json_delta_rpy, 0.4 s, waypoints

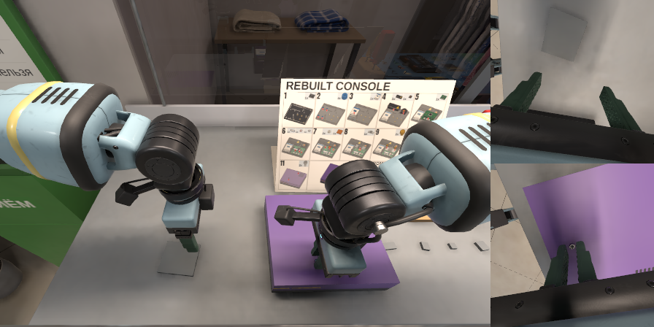R 316 -142 85, 0 0 -100, 100 2 0, 14. L 374 100 111, 0 0 -100, 100 1 0, 85. Base. Head 0 48. Camera 162 0 521, 68 0 -74, 0 -100 0

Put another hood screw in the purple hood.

{"right": {"position": {"x": 48.7, "y": -107.5, "z": 18.1}, "rotation": {"roll": 0.0, "pitch": -0.1, "yaw": 0.0}, "grip": 0.15}, "left": {"position": {"x": -0.2, "y": 0.0, "z": 0.2}}, "base": {"forward": 0.2, "left": 0.1, "turn_left": 0.0}}
